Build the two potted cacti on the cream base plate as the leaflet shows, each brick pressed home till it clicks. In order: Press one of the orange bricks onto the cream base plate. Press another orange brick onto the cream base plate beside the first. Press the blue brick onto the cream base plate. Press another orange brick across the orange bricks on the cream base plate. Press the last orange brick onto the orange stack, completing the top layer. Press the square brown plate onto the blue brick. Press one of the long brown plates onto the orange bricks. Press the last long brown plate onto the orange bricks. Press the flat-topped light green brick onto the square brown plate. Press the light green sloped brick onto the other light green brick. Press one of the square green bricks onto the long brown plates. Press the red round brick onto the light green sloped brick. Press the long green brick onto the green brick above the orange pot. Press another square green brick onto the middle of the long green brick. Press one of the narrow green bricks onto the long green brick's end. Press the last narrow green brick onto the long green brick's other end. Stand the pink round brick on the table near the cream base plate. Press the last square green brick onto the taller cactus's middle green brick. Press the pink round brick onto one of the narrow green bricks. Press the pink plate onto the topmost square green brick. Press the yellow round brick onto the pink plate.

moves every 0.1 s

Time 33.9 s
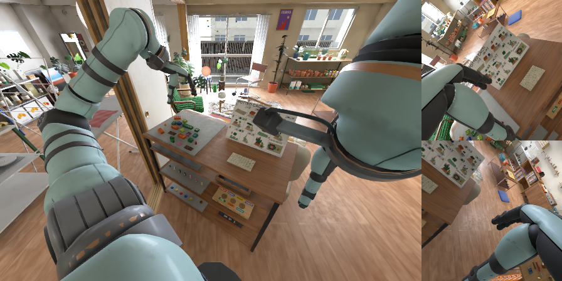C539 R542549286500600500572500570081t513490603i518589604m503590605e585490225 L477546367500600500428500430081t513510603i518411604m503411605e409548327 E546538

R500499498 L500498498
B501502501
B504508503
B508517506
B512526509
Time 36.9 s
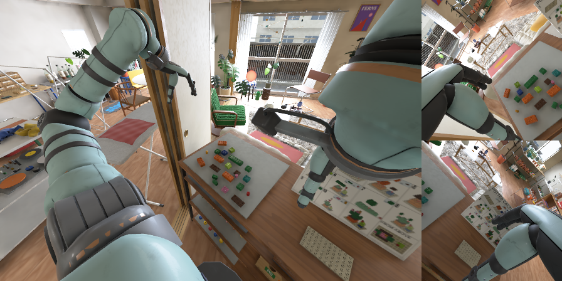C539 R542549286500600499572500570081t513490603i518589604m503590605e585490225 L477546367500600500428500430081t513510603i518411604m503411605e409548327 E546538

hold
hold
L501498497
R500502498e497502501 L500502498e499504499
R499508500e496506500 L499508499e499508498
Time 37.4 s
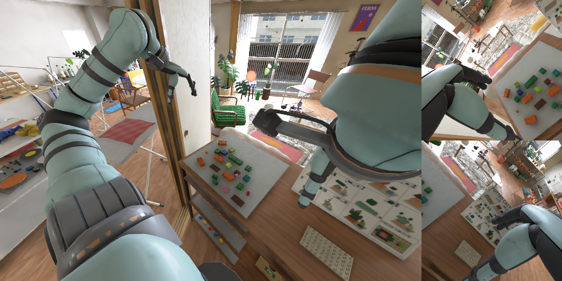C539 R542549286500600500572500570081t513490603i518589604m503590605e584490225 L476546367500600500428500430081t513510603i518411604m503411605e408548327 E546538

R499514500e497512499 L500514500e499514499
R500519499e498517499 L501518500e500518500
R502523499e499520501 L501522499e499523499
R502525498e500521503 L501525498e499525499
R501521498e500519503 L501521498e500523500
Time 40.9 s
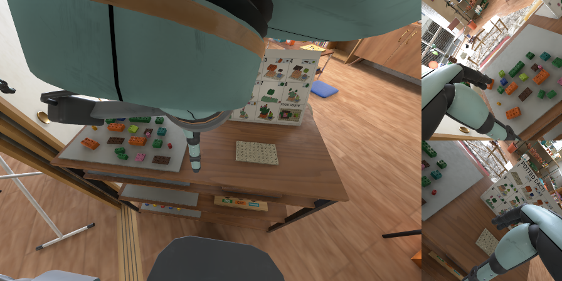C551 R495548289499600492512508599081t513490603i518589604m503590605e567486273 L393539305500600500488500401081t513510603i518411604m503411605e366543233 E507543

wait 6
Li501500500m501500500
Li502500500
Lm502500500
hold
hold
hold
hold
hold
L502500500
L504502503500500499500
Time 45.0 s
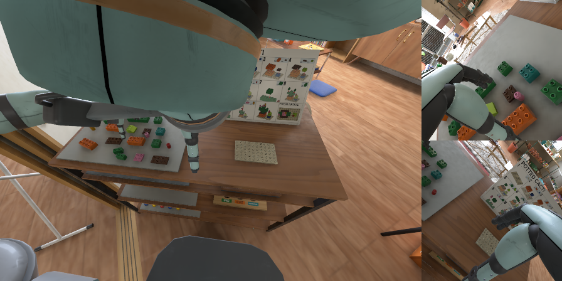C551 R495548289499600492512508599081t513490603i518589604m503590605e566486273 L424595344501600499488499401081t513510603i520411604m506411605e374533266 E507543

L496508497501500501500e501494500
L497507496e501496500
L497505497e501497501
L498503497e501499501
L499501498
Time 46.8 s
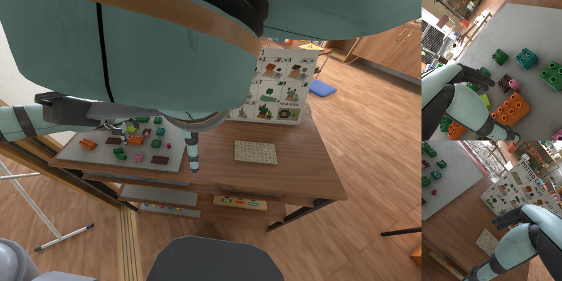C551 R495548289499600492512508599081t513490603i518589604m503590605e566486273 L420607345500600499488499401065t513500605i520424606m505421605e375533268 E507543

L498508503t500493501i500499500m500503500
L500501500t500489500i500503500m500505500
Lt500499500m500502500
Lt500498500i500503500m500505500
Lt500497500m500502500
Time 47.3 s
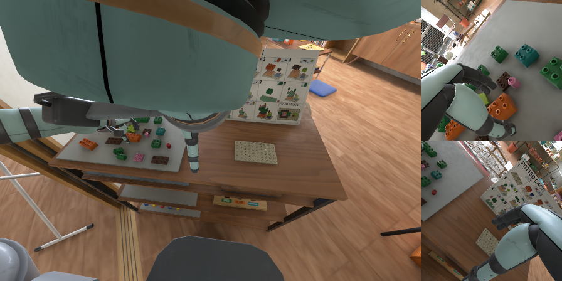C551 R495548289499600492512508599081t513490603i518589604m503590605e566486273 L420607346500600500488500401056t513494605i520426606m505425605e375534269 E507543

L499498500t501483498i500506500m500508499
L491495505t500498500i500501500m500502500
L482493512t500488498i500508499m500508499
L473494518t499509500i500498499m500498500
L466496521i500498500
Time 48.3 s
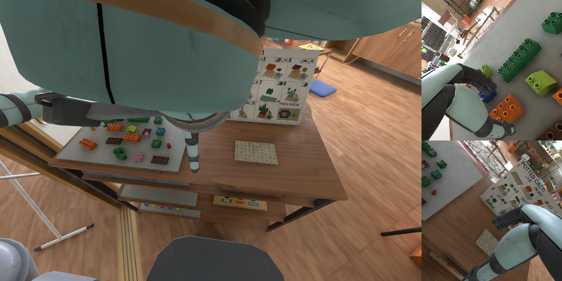C551 R495548289499600492512508599081t513490603i518589604m503590605e566486273 L392606364500600499488499401054t512494604i520427606m505428605e376536272 E507543

L486503509
L493502504
Le501500503
hold
hold
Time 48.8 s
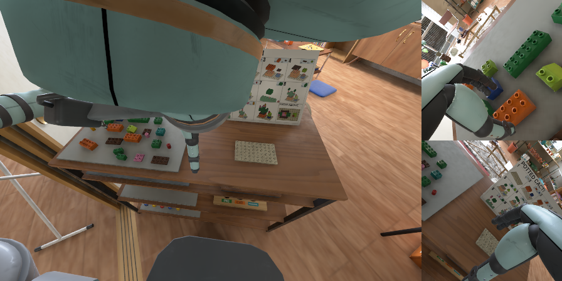C551 R495548289499600492512508599081t513490603i518589604m503590605e566486273 L389607366500600500488500401054t512494604i520427606m505428605e377538274 E507543

R514497501500501500500 L501506498t500497500i500502500m500503500
R528495505500503500500 L501514499t500494500i500504500m500505500
R538493507500504500500 L502515499
R545491508500505500500 L502511499t500495500i500504500m500505500
R549490509500506500500 L501506498t500496500i500504500m500505500
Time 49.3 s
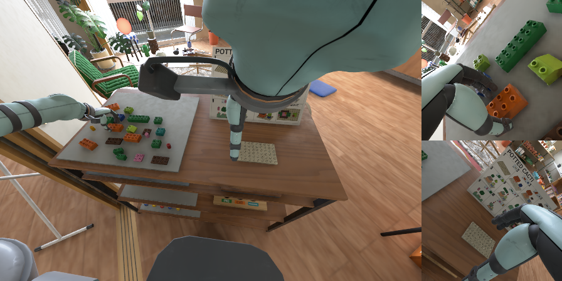C551 R513545293498600492518508598081t513490603i518589604m503590605e582487269 L389614366499600500488500401043t513488604i520431606m505434605e378541276 E507543

R550490509500506499500 L501503498t500496500i500505500
R551490510500506499500 L501501499t500496500i500505500m500504500
R552491510500506499500 Lt500496500i500505500m500504500
R552491510500506499500 Lt500496500i500505500m500504500
R552490510500506499500 Lt500496500i500506500m500504500
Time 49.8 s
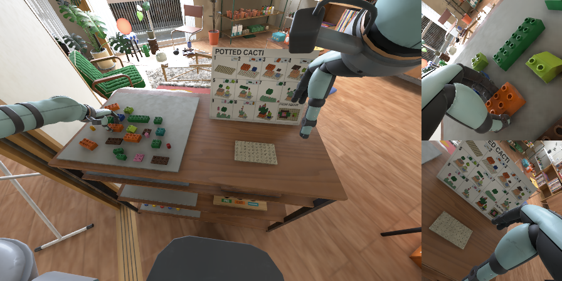C551 R541540299497600492529509595081t513490603i518589604m503590605e605493256 L389616366500600500488500401031t513483604i520439606m505440605e377542276 E507543

R552490510500506499500 Lt500496500i500506500m500504500
R552490510500507499500 L501496498t500501500i500506500m500499500
R551490510500507499500 L500487498t501487497i499506498m500505498
R551490510500506499500 L501478499t503473491i499512496m499511496
R552490511501506499500 L508473498t505462484i498517494m499516494
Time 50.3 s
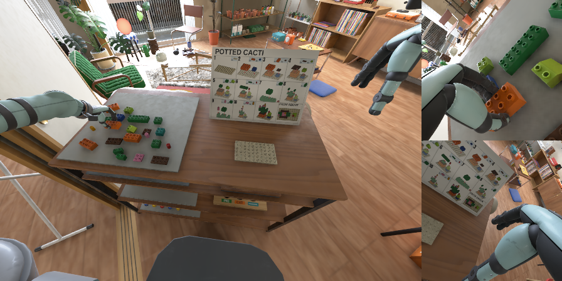C551 R569536306496600492540509591081t513490603i518589604m503590605e619502242 L389609366499600500488500401026t513480604i520442605m505442604e377540275 E507543

R552490510501506499500 L517473496t504465485m499516494
R552490510500506499500 L530480493t504465484i498519493m500517493
R550490510500506499500 L544487490t504465485
R545491509500505499500 L552494489e506494508
R539493508501505499500 L554499489
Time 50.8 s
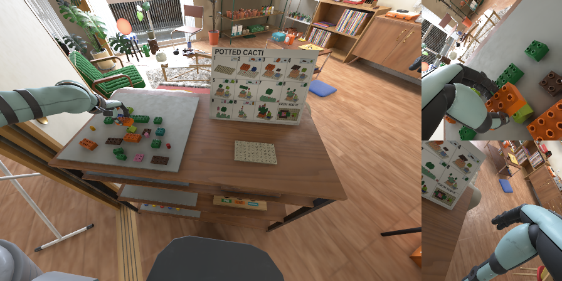C551 R597531312495600493550509586081t513490603i518589604m503590605e625509234 L413603361499600500488500401025t512480604i521443605m507442605e378534276 E507543

R531494506501504499500 L555500489500500499500
R523494504500503499500 L554500489
R512496502 L554500488
R504498500 L555501488
L555501489
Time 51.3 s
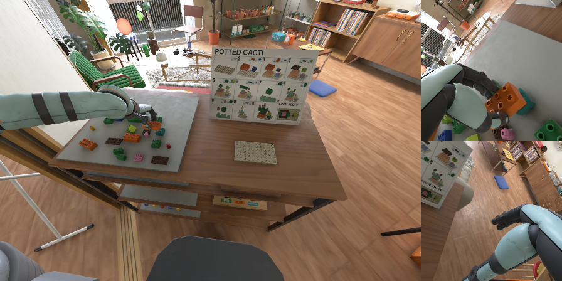C551 R603530313495600493552509585081t513490603i518589604m503590605e625510234 L441604356500600500488500401025t512480604i521443605m507442605e383537284 E507543

L554500489t506465484i496518494e524504528
L554500488
L554500488
L555501489
L554501489
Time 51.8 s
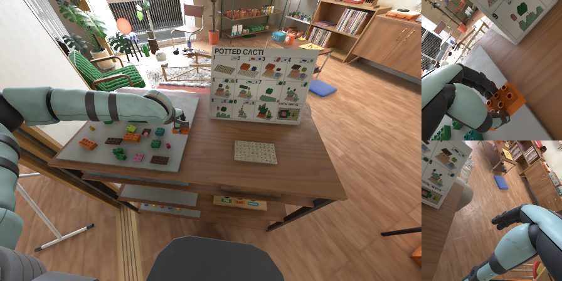C551 R603530313496600493552508585081t513490603i518589604m503590605e625510234 L471604350500600500488500401025t513480604i520442605m506442605e399539299 E507543

L554500488
L554500488e545503523
Re499497499 L553501489e548502520
L554500489
L553500488
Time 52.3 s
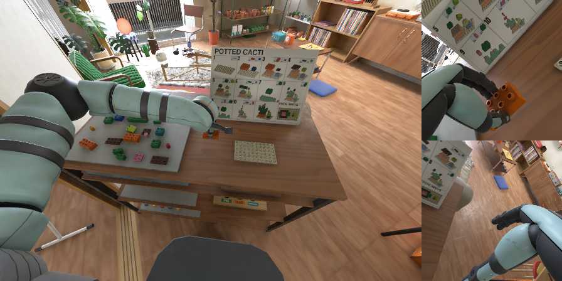C551 R603530313496600493553508585081t513490603i518589604m503590605e625509233 L501606345499600500488500401025t514480604i520442605m506442605e424542311 E507543

L553500488
L552500489
L550501489
L545502490
L537504492
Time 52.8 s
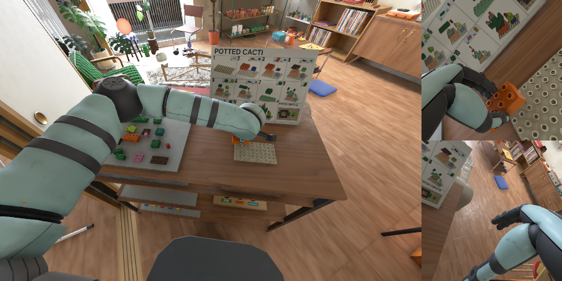C551 R603530313496600493553508585081t513490603i518589604m503590605e624509233 L529607339499600500488499401025t514480604i520442605m506442605e451545313 E507543

L524509494
L513513497
L505510499
L500506499
L498503499
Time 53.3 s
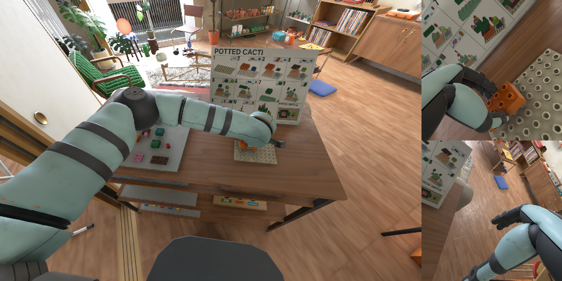C551 R603530313496600493552508585081t513490603i518589604m503590605e624509233 L535613338500600500488500401025t514480604i520442605m506442604e459549312 E507543

L499501499
L499500499
hold
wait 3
R498497498 L498499499
R497496498 L497499499
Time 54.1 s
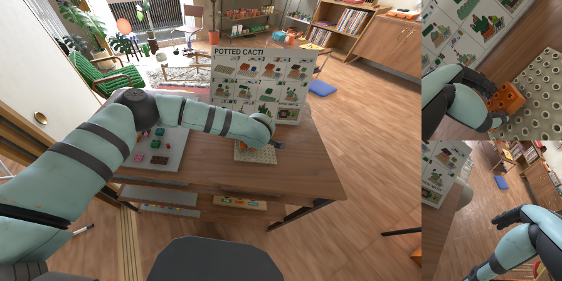C551 R603530313496600493552509585081t513490603i518589604m503590605e624509233 L535614338500600500488500401025t514480604i520442605m506442604e459550312 E507543

hold
hold
hold
L499500500501501501500
L499501500502501502500
L500502500501501502500
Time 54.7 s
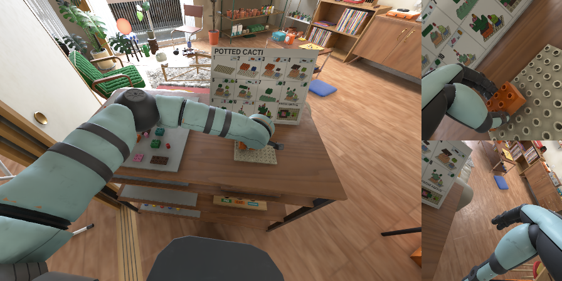C551 R603529313496600493552508585081t513490603i518589604m503590605e624509233 L534614339498600501487501401025t514480604i520442605m506442604e459550312 E507543

L501501499
L499500500
Lt503465485m498518493
L497499500
L497500499
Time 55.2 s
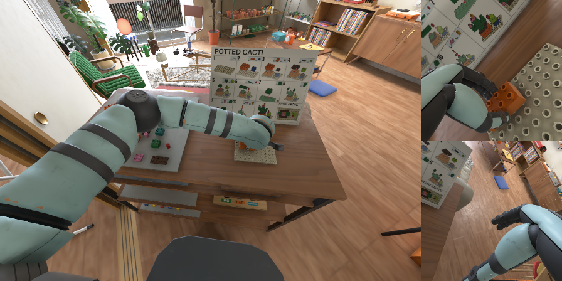C551 R603529313496600493552508585081t513490603i518589604m503590605e624509233 L534615339497600501486501401025t514480604i519442605m505442605e460551312 E507543

R498498499 L498500498
L499500497
L499505498
L499509500
L499511500
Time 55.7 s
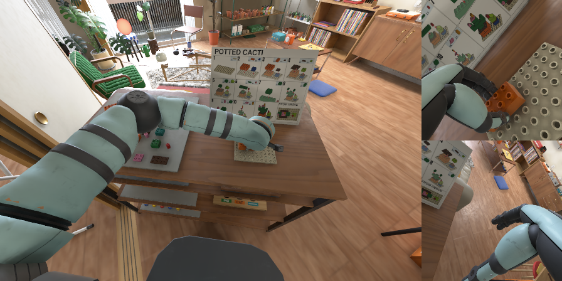C551 R603529313496600493552508585081t513490603i518589604m503590605e624509234 L535616339498600502486501401025t513480604i519442605m505442605e460551312 E507543

L499513500
hold
L498509500
L498504500
L498499500
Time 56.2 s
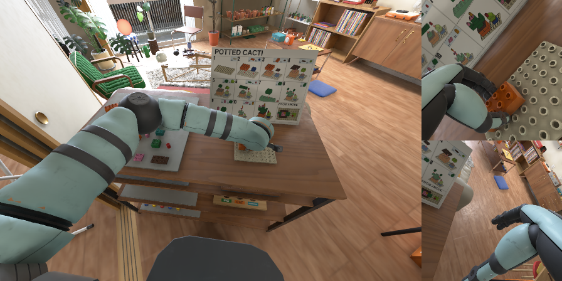C551 R603529314496600493553508585081t513490603i518589604m503590605e624509235 L534617340497600502486501401025t513480604i519442605m505443604e460552312 E507543

L499499499
L499499499
hold
hold
L498499499t502472490i499514496m500512496
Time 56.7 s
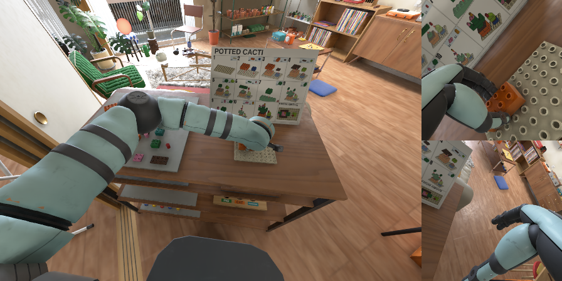C551 R603529313496600493552508585081t513490603i518589604m503590605e624509233 L534616339497600502486501401025t513480604i519442605m505443604e460552312 E507543

L499499500t501490498i500505499m500504499e502497499
L499499500t500501500i500499500m500499500e502497499
Lt500501500
L499498499t500501500i500498500m500498500
L499496499t500502500i500498500m500498500
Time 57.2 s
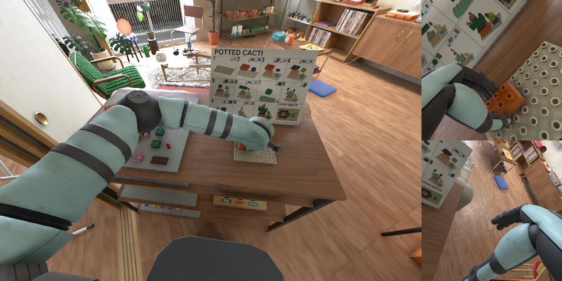C551 R603530313496600493553509585081t513490603i518589604m503590605e624509233 L534616339497600501486501401030t513483605i519440605m505441605e460551312 E507543

L499489499t500506500i500494500m500494500
L497480499t500511499i500489500m500489500
L490474499500497500500t500514500i500485500m500484501
L480473499500493500500t499515500i500483500m500482500
L466480500500490500500t499516500i500485500m500481500
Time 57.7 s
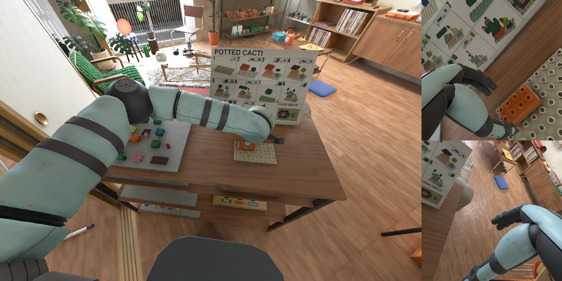C551 R603530313496600493552509585081t513490603i518589604m503590605e624509233 L530606339498600501491501400060t513497605i520424606m505424606e456544313 E507543

L453489501500489500500t500513499i500489500m500486500
L447494501500489500500m500493500
L446497501500488500500i500496499
L446498500499488501500
L446498500499488501500
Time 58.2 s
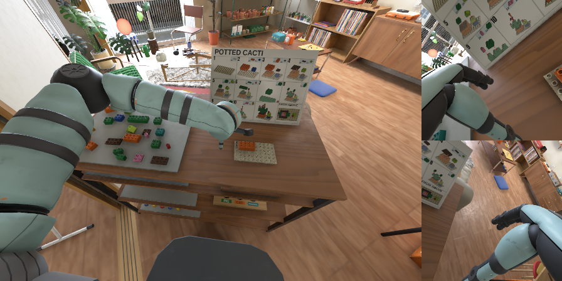C551 R603530313496600493552509585081t513490603i518589604m503590605e624509233 L503603340498600501513501401081t513509604i520413605m505412605e435537313 E507543

L446498500499488500500
L446499501500488500500
L446499501500488501500
L445499500499488501500
L445499500499488500500
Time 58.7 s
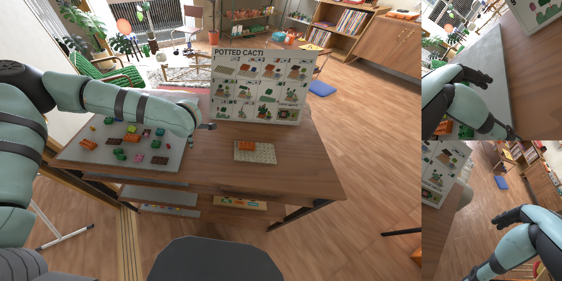C551 R603530313496600493552509585081t513490603i518589604m503590605e624509233 L474603340498600500534501406081t513510604i520411604m505412605e413534307 E507543

L446498501500488500500
L446498501500489501500
L446499500500489501500
L447499500500488500500
L447499501500488500500
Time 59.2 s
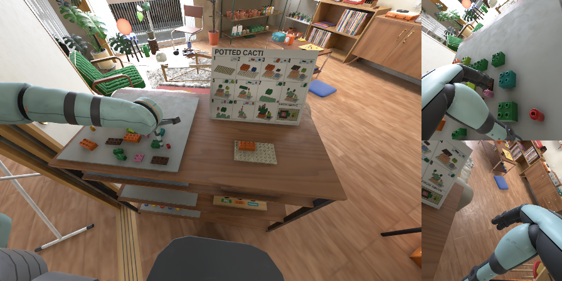C551 R603530313496600493552509585081t513490603i518589604m503590605e625509233 L444603341499600500554501416081t513510604i520411604m505412605e393532294 E507543

L447498501500488500500
L447498500500489500500
L447498500500489501500
L447498500500488501500
L448498501500488500500
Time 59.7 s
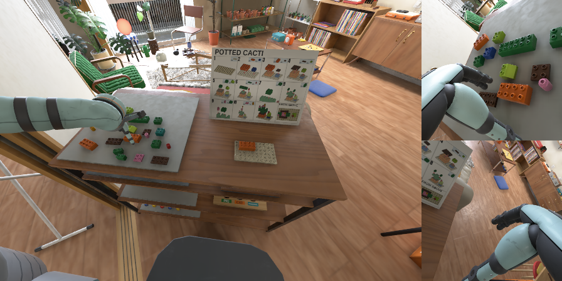C551 R603530313496600493552508585081t513490603i518589604m503590605e625509233 L415603342499600500571501430081t513510604i520411604m505412605e380531278 E507543

L448498501500489500500
L448498500500489500500
L448498500501488500500
L450498500501489500500
L453498500500490500500
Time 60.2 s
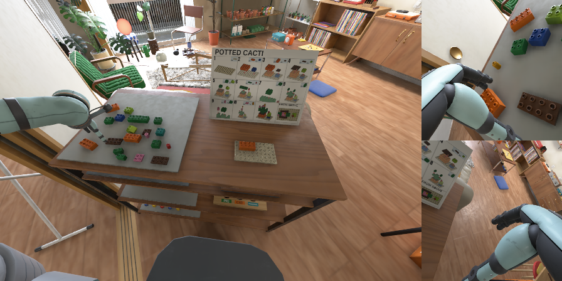C551 R603530313496600493552508585081t513490603i518589604m503590605e625509233 L386602342500600500585500447081t513510604i520411604m505412605e375530267 E507543

L458501500500491501500
L466505500501492501500
L478509500501494501500
L488512500500496501500e503502508
L495508499500497500500
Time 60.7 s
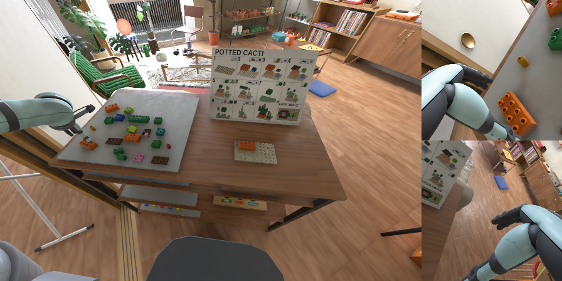C551 R603529313496600493553508585081t513490603i518589604m503590605e625509234 L370607343500600500591500458081t513510604i520411604m505412605e374531267 E507543

hold
hold
hold
hold
hold
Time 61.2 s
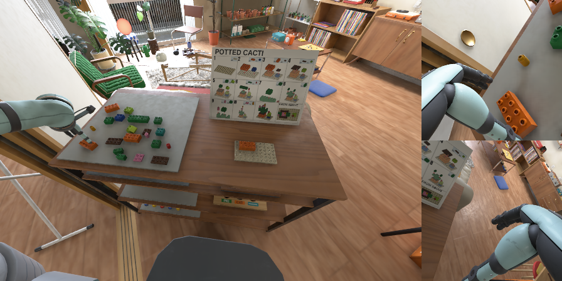C551 R603529313496600493553508585081t513490603i518589604m503590605e625509234 L370607343500600500592500460081t513510604i520411604m505412605e374531267 E507543

L502499499
hold
L501498499
hold
hold
L501507498t500498501i500503501m500502500
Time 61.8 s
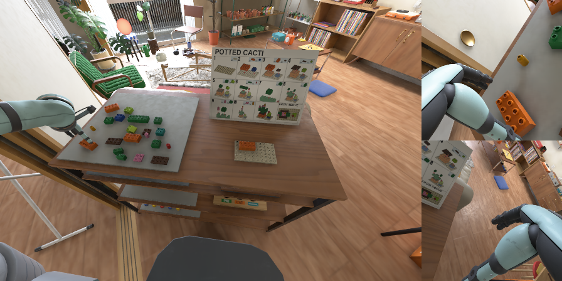C551 R603529313496600493552508585081t513490603i518589604m503590605e625509234 L370608343500600500592500460081t513510604i520411604m505412605e374531267 E507543

L502515498t500496501i500505501m500504500
L501515499t500496501m500504500
L501512499t500496501i500504500m500505500
L500507499t499496500i500504500m500505500
L500503499t500496500i500504500m500505500
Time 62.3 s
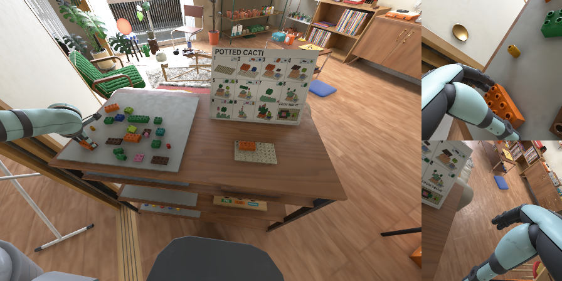C551 R603529313496600493553508585081t513490603i518589604m503590605e625509233 L370615342500600500591500460073t513505605i520419606m505418605e375533270 E507543

L500501499t500497500i500504500m500505500
Li500504500m500505500
Lt500499499i500504500m500505500
L501498499t500498500i501504500m500505500
Lt500497500i501504500m500505500
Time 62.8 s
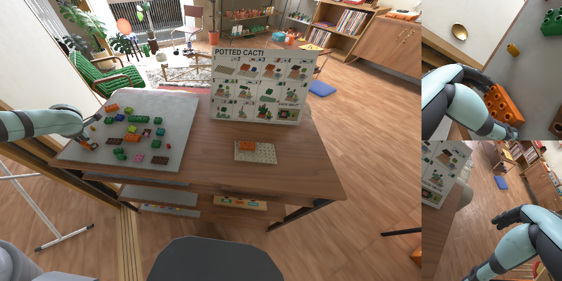C551 R603529313496600493553508585081t513490603i518589604m503590605e625509233 L371616342500600500591500460063t513501605i520425606m505425605e375534270 E507543

L500496499t500496500i500504500m500505500
L500487499t500501500i500504500m501500500
L502478499500501500500t500495501i500502500m500503500
L507474498500507500500t500479500i499509500m500510498
L515474498500513500500t502463496i499515499m500517496
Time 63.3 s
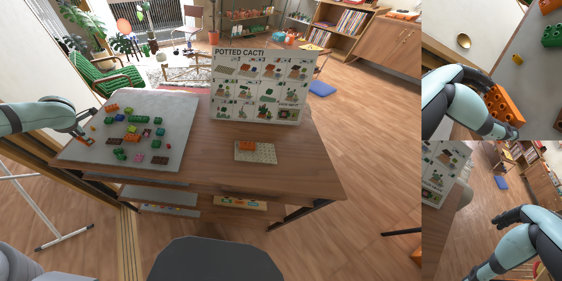C551 R603529313496600493553508585081t513490603i518589604m503590605e625509233 L373607342500600500588500453059t513499605i520428606m505428605e374531267 E507543

L526479496500516500500t502460493i498518498m500519495
L535486496500518500500t502461493i499519498m500519495
L538493496500519500500m499520495
L539498496500519500500
L540499496500519499500
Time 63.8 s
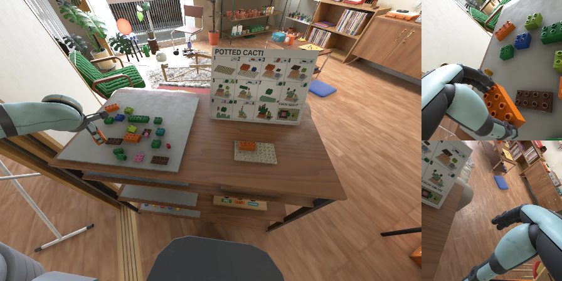C551 R603529313496600493553508585081t513490603i518589604m503590605e625509234 L392602341499600501567501425057t513497605i520428606m505428605e373529263 E507543

L540499496500519499500
L539499496500519500500
L539500496500519499500
L540500496499519499500
L540499496500519500500e505499512
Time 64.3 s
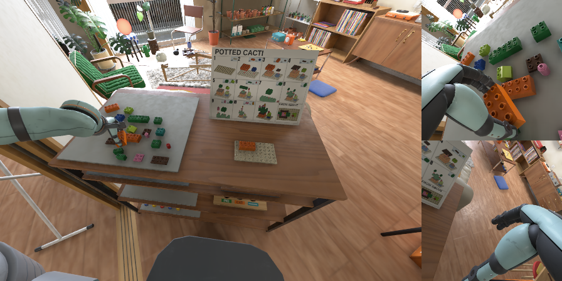C551 R603529313496600493553508585081t513490603i518589604m503590605e625509234 L414603339499600500535500406057t513497605i520428606m505428605e374530266 E507543

L539499496500519500500
L539499496500519499500
L540499495500519499500
L539499495500519499500
L539499496500519499500
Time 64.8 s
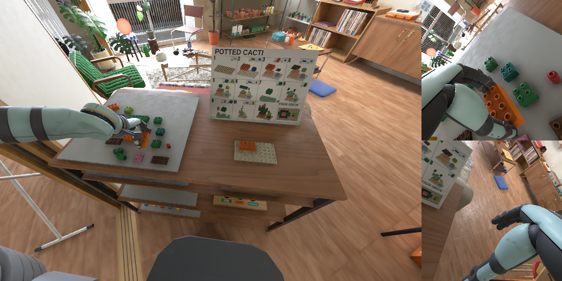C551 R603529313496600493553508585081t513490603i518589604m503590605e625509233 L436603337500600500499500400057t513497605i520428606m505428605e378530274 E507543

L539499496500519500500
L539499496500519500500
L539499496500519499500e514502520
L539499496500519499500e516501521
L539499496500518500500
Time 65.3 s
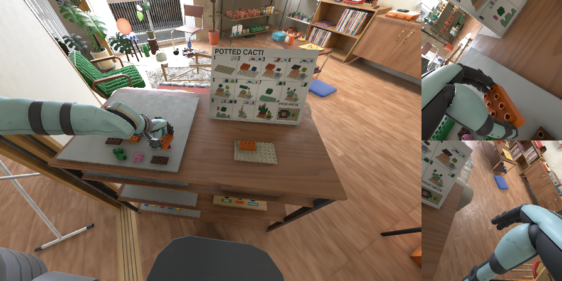C551 R603529313496600493553508585081t513490603i518589604m503590605e625509233 L458603336499600500463500407057t513497605i520428606m505428605e385532285 E507543

L539499496500518500500
L539499496500519499500
L539499495500519499500
L538499496500519499500
L539499496500519499500
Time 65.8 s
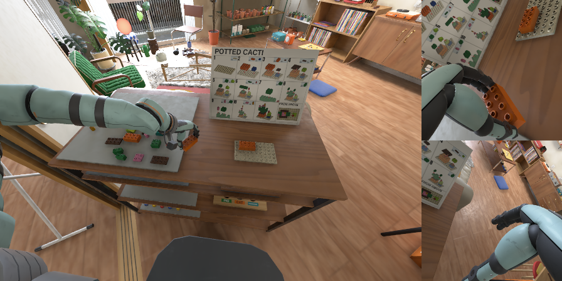C551 R603529313496600493553508585081t513490603i518589604m503590605e625509233 L480603334500600500433500426057t513497605i520428606m505428605e396534297 E507543

L539499496500519500500
L539499496500519500500e530501519
L539499495500519499500e530499517
L539499495500519499500
L538499496500518499500
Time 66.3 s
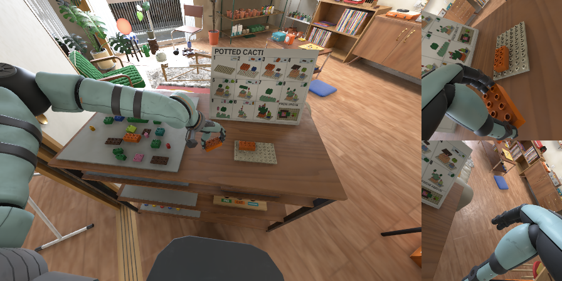C551 R603529313496600493553508585081t513490603i518589604m503590605e624509233 L502604332499600500410499455057t513497605i520428606m505428605e412535307 E507543

L538499496501518499500
L538499496501519499500
L538499496500519500500
L538499496500519500500
L537502496501518499500
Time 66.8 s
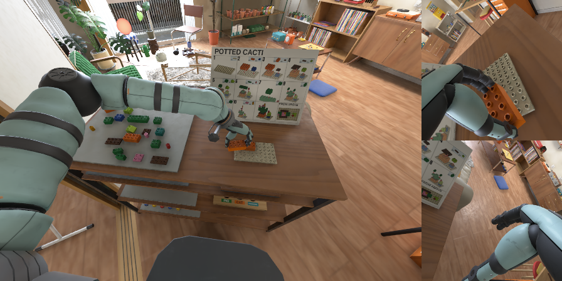C551 R603529313496600493553508585081t513490603i518589604m503590605e624509233 L524604330499600500400499490057t513497605i520428606m505428605e431540313 E507543

L533506496501517499500
L523511497500515499500
L513514498500511499500
L505512498501506500500
L500508499
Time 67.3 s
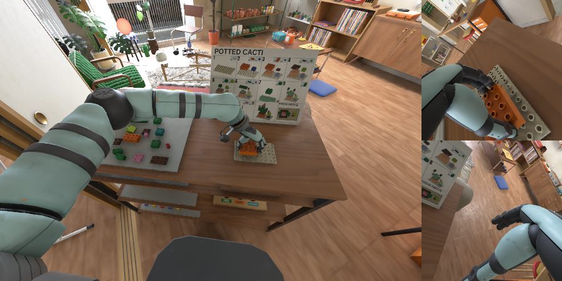C551 R603529313496600493552508585081t513490603i518589604m503590605e624509233 L534611329499600500401499511057t513497605i520428606m505428605e443551314 E507543

L498506499
L499505499
L499503499
L499502499
hold
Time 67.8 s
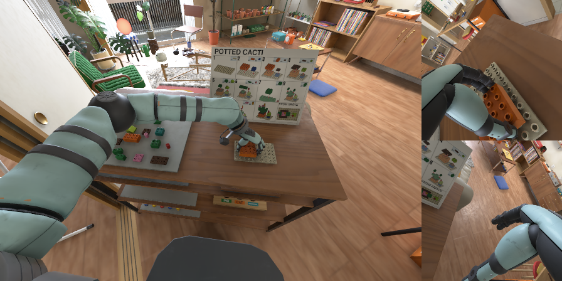C551 R603529313496600493552509585081t513490603i518589604m503590605e624509233 L534614330499600500401499511057t513497605i520428606m505428605e443553314 E507543

hold
L498499499
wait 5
L498498499
hold
hold
hold
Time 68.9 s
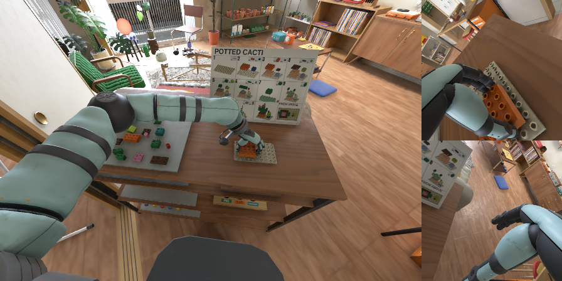C551 R603529313496600493552508585081t513490603i518589604m503590605e624509233 L533614330499600500401499511057t513497605i520428606m505428605e443553314 E507543

L500500501500501500500
L501501502
L500502501499501499500
L498501500
L498500499500500500500
